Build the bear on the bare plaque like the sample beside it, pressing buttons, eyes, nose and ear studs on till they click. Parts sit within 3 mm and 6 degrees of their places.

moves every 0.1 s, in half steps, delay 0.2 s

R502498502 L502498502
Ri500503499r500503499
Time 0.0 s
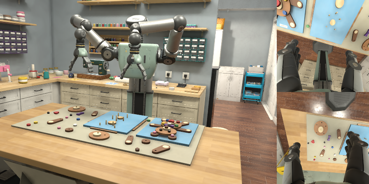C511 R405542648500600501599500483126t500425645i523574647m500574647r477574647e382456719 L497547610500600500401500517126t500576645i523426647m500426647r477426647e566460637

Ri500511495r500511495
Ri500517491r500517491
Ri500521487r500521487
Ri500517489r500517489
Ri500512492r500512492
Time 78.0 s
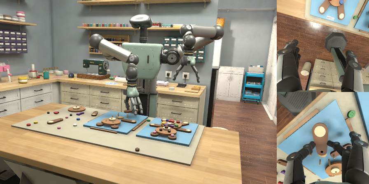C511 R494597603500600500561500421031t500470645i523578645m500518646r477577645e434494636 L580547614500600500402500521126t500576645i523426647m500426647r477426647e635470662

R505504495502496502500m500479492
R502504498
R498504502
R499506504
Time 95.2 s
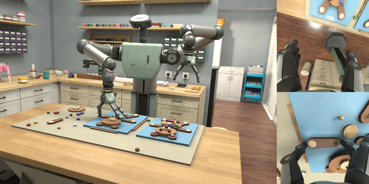C511 R459606593499600501594501465091t500447645i523605627m500555646r477598634e413503641 L580547614500600500402500521126t500576645i523426647m500426647r477426647e635470662

Ri500499501m500501500r500499501
Rt500499500i500501500r500499501
R498494502t500497500m500502500
R498484502t500492500m500505500r500501499
R498472502498500498500t500492500i500499501r500503497
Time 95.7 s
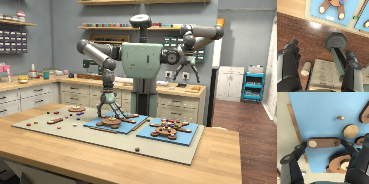C511 R459606593499600501593501465095t500445645i523604628m500558646r477598634e413504641 L580547614500600500402500521126t500576645i523426647m500426647r477426647e635470662

R499464504t500495499m500502500r500504496
R499462504i500499501r500504497
R498476502t500499500i500499501r500506494
R498490502i500499501r500504496
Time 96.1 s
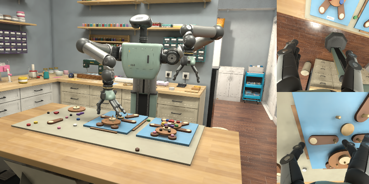C511 R459601593500600500594500465106t500438645i523604628m500562646r477597634e412501643 L580547614500600500402500521126t500576645i523426647m500426647r477426647e635470662

R498498502r500503497
hold
R496498503t500502500m500498500
R488488500t500505500m500494500
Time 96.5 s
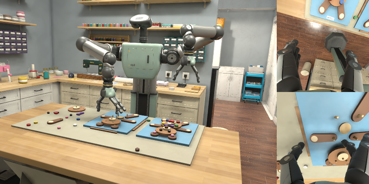C511 R459598593500600501593500465107t500437645i523603629m500561646r477601630e412499643 L580547614500600500402500521126t500576645i523426647m500426647r477426647e635470662

R473478498498502500500t500509500m500491500
R444478491498504498500t500511500m500489500
R414486483500506498500m500489500e469490521
R393494478500508500500t500506500m500489500e471492521
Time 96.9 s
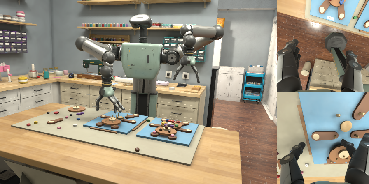C511 R456595592500600500593500464098t500441645i523603629m500557646r477602629e410498644 L580547614500600500402500521126t500576645i523426647m500426647r477426647e635470662

R383498476500510500500t500505500m500488501
R377498475500512500500t500506500m500488501
R379498474500512500500t500508500m500489500
R379498476498512502500t500509500m500495500
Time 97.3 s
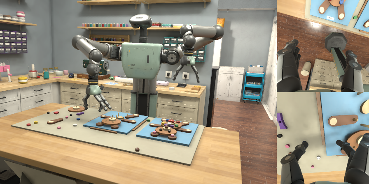C511 R434594587500600500591500459077t500449645i523603629m500544646r477602629e402497649 L580547614500600500402500521126t500576645i523426647m500426647r477426647e635470662

R379498476498512502500t500509500m500496500
R381502476500510500500t500508500
R389510477500508500500t500505500m500498500e523520478
R410522480498506502500t500503499i500499501m500492498r500499501
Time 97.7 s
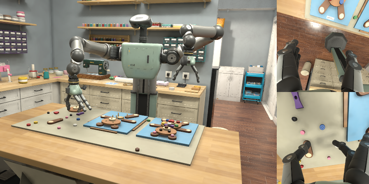C511 R407594581500600500587500450060t500457645i523603629m500534647r477602629e399499652 L580547614500600500402500521126t500576645i523426647m500426647r477426647e635470662

R433530486498504502500t500501500i500499500m500499500r500501500
R461536494t500504500
R486534500t500504500m500497500r500499501
R498522502t500510498i500499501m500487497r500496503
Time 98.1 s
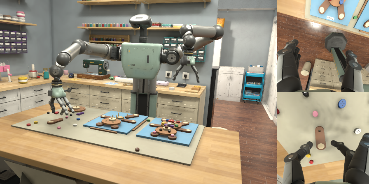C511 R387598576501600500584500446050t500462645i523602630m500529646r477603629e403505647 L580547614500600500402500521126t500576645i523426647m500426647r477426647e635470662

Rt500502500i500502498m500502500r500501499
Rr500503497
Ri500504496r500504496
Rr500504496
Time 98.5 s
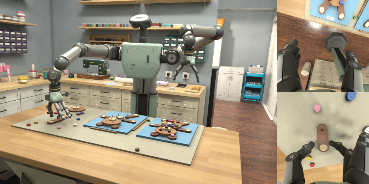C511 R385603575500600500584500446038t500468644i523598633m500524645r477598633e405509646 L580546614500600500402500521126t500576645i523426647m500426647r477426647e635470662

Ri500507494
Rr500504496
R501498506i500504496
hold
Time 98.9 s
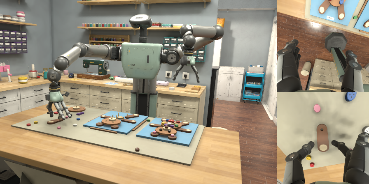C511 R385603575500600500584500446048t500466645i523598633m500532647r477599632e405509646 L580547614500600500402500521126t500576645i523426647m500426647r477426647e635470662

hold
Ri500501499
hold
R503502506
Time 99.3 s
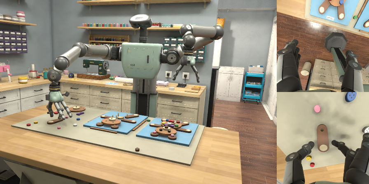C511 R385603576500600500584500446048t500466645i523602629m500532647r477599632e404509646 L580547614500600500402500521126t500576645i523426647m500426647r477426647e635470662

R503508508
R504514510
R503516508
R501516504
R500514502
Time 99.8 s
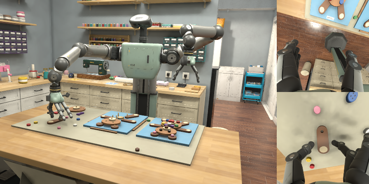C511 R386606577500600500584500446048t500466645i523603629m500532647r477599632e403510647 L580547614500600500402500521126t500576645i523426647m500426647r477426647e635470662

R500510502e511522494
R501506504r500504496
R501504506
hold
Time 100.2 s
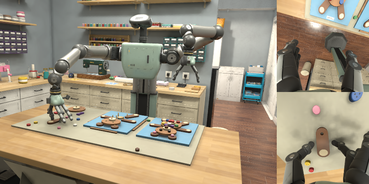C511 R386608576500600500584500446048t500466645i523603629m500532647r477599632e404512646 L580547614500600500402500521126t500576645i523426647m500426647r477426647e635470662

hold
Rt500503500m500497500r500504496
R501502504t500505500m500495500
hold
Rt500505500m500495500
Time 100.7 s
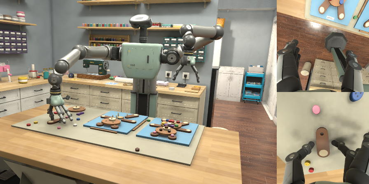C511 R386609577500600500584500446047t500467645i523603629m500531647r477598633e404513646 L580547614500600500402500521126t500576645i523426647m500426647r477426647e635470662

Rt500505500m500495500
Rt500505500m500495500
Rt500506500m500495500
Rm500495500
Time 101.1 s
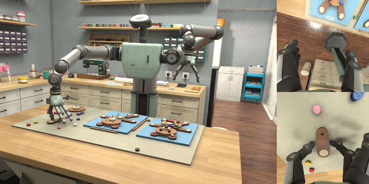C511 R386609577500600500584500446040t500468645i523603629m500526647r477598633e404513646 L580546614500600500402500521126t500576645i523426647m500426647r477426647e635470662

Rm500495500
Rt500507499m500495500
Rt500504499m500496499r500504496
Rt500511497i500496503m500488496r500502498
Rt500517495i500494505m500480491r500499501
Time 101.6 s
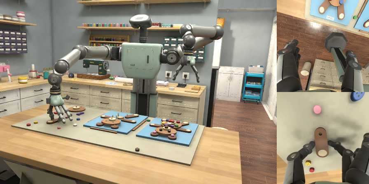C511 R386609577499600500584501446034t500469646i523603629m500520647r477598633e404513646 L580546614500600500402500521126t500576645i523426647m500426647r477426647e635470662

Rt500519494i500494505m500477490r500496503
Rt500519494i500494505r500495504
R503500504i500494505r500494504
R503488504t500518495i500493505r500494504
R502470502i500493504
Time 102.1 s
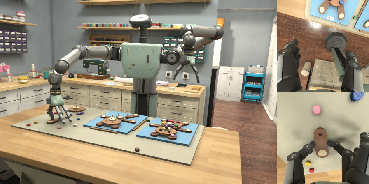C511 R386609577500600500584500446031t500470645i523597634m500519646r477594636e404513646 L580546614500600500402500521126t500576645i523426647m500426647r477426647e635470662

R511452506500496500500i500493504r500495503
R531440517500484500500i500493504r500495503
R550444525500466500500i500493504
R563464531500446500500i500493504r500496502
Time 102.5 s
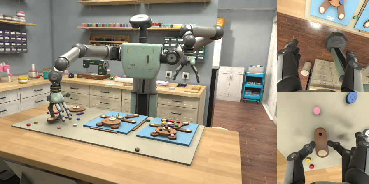C511 R387603577500600500585500447031t500471645i523588639m500519646r477588640e402509647 L580547614500600500402500521126t500576645i523426647m500426647r477426647e635470662

R567482530500432500500i500494503
R565490528500426500500e496470511
R561496527500426500500i500497502r500497501e501472506
R559498525500426498500
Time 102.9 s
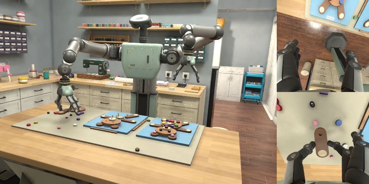C511 R400595582500600500598500483031t500471645i523581644m500519646r477583643e396500653 L580546614500600500402500521126t500576645i523426647m500426647r477426647e635470662

R554498524500426498500
R552498524500426500500i500499500r500497501
R552498522500426500500e507496495
R552500522500426500500e507498495
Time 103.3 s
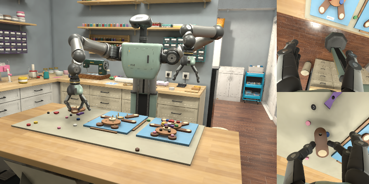C511 R412595587500600500592500538031t500471645i523578645m500519646r477580644e396494655 L580547614500600500402500521126t500576645i523426647m500426647r477426647e635470662

R550500523500426500500
R548498521500426500500
R548498521500428500500
R548498523500428500500e509500493
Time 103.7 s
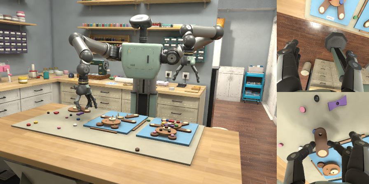C511 R424595592500600500557500582031t500471645i523578645m500519646r477578645e397492655 L580547614500600500402500521126t500576645i523426647m500426647r477426647e635470662

R548498523500426500500e507502493
R546500521500426500500
R548498521500426500500
R548498523500426500500
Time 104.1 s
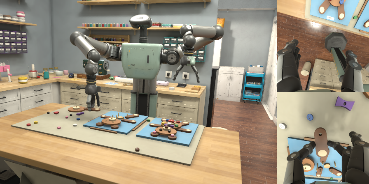C511 R435595596500600500504500600031t500471645i523578645m500519646r477578645e399491654 L580546614500600500402500521126t500576645i523426647m500426647r477426647e635470662

R550498523500426498500
R550498523500428498500
R550498525498426500500e532480487
R552500524498426500500e536478486
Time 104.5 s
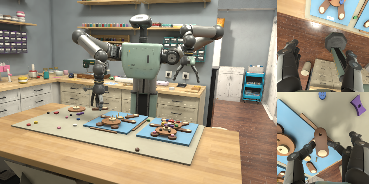C511 R445595601500600500450500587031t500471645i523578645m500519646r477578645e403487652 L580547614500600500402500521126t500576645i523426647m500426647r477426647e635470662

R557500526500426500500
R559500527500428500500
R561500527500430498500
R561502527500432498500
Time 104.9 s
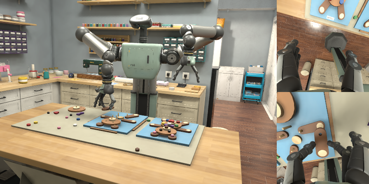C511 R457595606500600500411500546031t500471645i523578645m500519646r477578645e410483649 L580547614500600500402500521126t500576645i523426647m500426647r477426647e635470662

R552508524500442500500
R537516516500458500500
R520516511500474500500
R505508505
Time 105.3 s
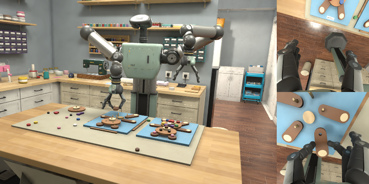C511 R470596611500600500400500498031t500471645i523578645m500519646r477578645e419481646 L580547614500600500402500521126t500576645i523426647m500426647r477426647e635470662

R499500504500498498500
hold
R498498502
hold
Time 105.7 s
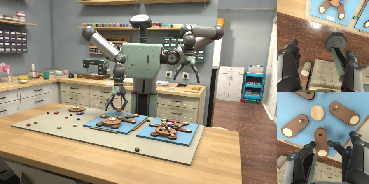C511 R473598612500600500401500486031t500471645i523578645m500519646r477578645e421482644 L580547614500600500402500521126t500576645i523426647m500426647r477426647e635470662

hold
hold
hold
hold
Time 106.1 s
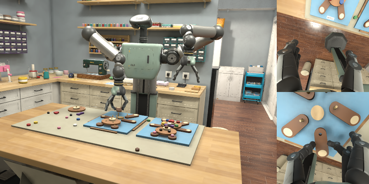C511 R473598612500600500401500486031t500471645i523578645m500519646r477578645e421482644 L580547614500600500402500521126t500576645i523426647m500426647r477426647e635470662

R496498501500500502500
R495500497
R495502495502502502500
R496504499
R496504501
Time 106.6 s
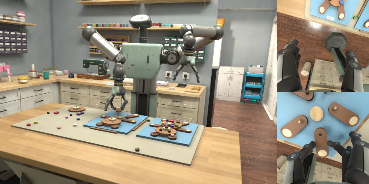C511 R473598611499600501401499486031t500471645i523578645m500519646r477578645e421482644 L580547614500600500402500521126t500576645i523426647m500426647r477426647e635470662

R498506502
R498506502
R498508502
R498508502
